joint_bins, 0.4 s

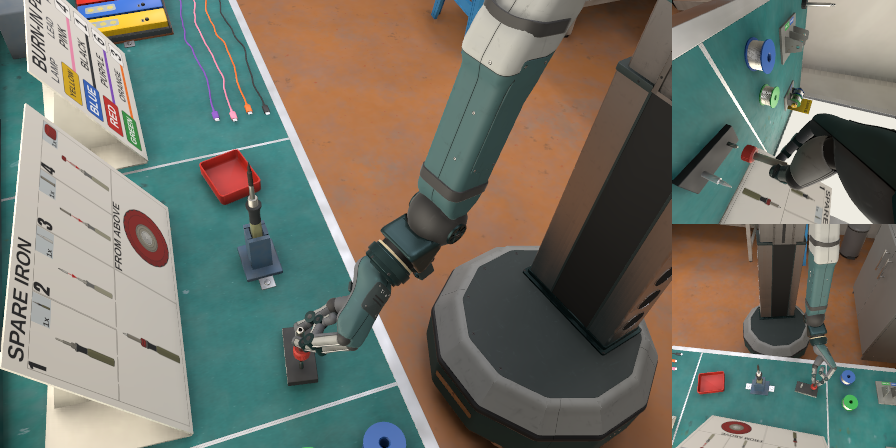R joints -6 88 78 -50 -68, 715 44 105, 66 -49 -56, 59 81 0, 0, tips 16 38 124, 16 57 125, 6 44 64. Torso joints 864. Camera 909 429 840, -34 -55 -76, -86 51 2

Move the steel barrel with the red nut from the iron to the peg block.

128 134 121 129 127 0 127 125 129 127 132 129 128 128 130 128
